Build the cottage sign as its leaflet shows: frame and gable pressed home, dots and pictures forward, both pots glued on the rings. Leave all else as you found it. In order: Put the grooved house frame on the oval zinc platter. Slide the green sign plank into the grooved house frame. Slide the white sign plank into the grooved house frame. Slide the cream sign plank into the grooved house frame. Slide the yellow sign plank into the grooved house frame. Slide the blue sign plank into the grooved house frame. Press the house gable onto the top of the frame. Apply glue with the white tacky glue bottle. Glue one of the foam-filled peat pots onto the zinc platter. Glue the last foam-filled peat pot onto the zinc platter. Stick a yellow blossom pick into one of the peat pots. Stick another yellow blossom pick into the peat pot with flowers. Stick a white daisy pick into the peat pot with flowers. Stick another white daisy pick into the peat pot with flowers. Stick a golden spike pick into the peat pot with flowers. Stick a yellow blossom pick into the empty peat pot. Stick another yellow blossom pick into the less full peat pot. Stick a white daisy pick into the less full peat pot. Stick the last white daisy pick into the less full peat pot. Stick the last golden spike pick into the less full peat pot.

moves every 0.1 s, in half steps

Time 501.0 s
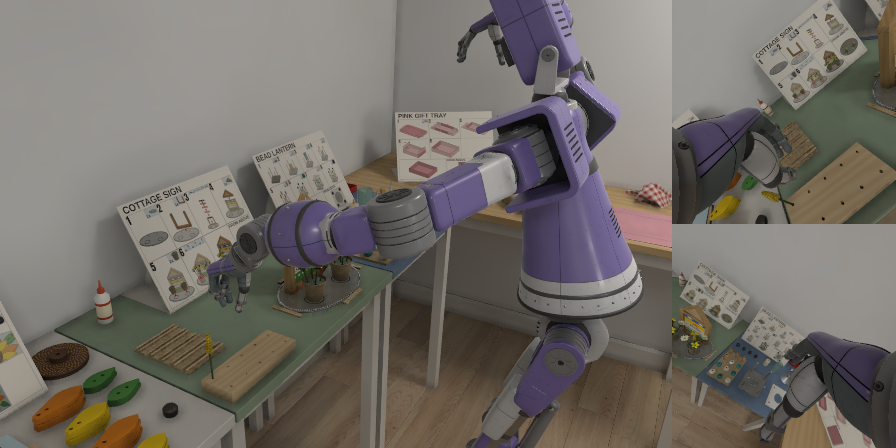C523 R601557670500600500414500552096t515488623i521606624m504606625r487607622e665569665 L445662517496600503578505438023t515472625i524434625m506434625r490460566e525593463

L450516427495480492500
L460520444496484496500
L477516468496492498500
hold
hold
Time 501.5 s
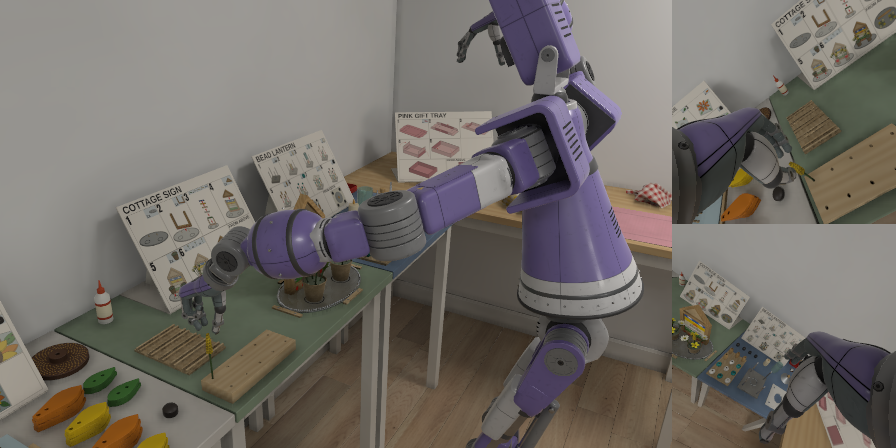C523 R601558670500600500414500552096t515488623i521606624m504606625r487607622e665569665 L436666504501600500585499447023t515472624i524434625m506434625r490460566e522596467

hold
L500514500
L500528500500500502500
L500534500
L498536502498498502500
